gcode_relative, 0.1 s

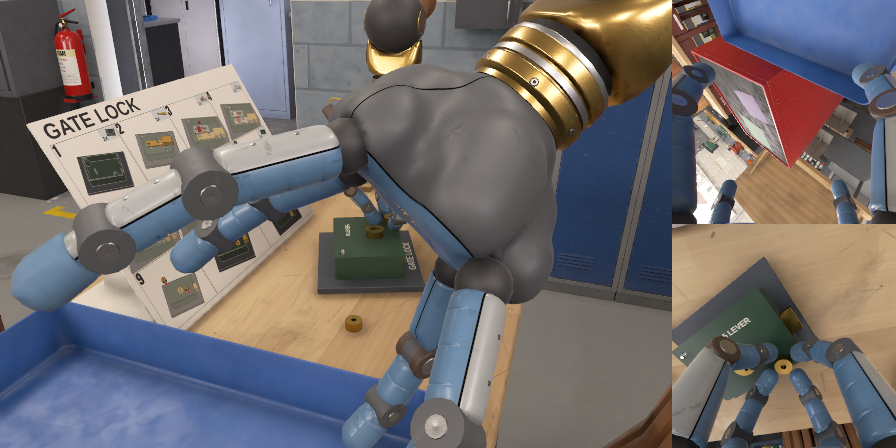R 526 -111 916, 0 -1 -100, -95 -30 0, 28, tips 0 -24 179, 24 0 179, 0 24 179, -24 0 178. L 586 481 1090, 69 32 -64, -49 -45 -75, 195, tips 0 110 179, 110 0 179, 0 -110 179, -110 0 179. Base. Camera 517 700 1274, 10 -90 -42, -99 -10 -2

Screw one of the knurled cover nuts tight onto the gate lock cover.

T1 G91 G1 X0.0 Y0.0 Z0.0 A0.0 B0.0 C0.0 S19.5
T1 M100 (middle) 0.0 -1.4 0.1
T1 M100 (ring) 1.1 -0.3 -0.1
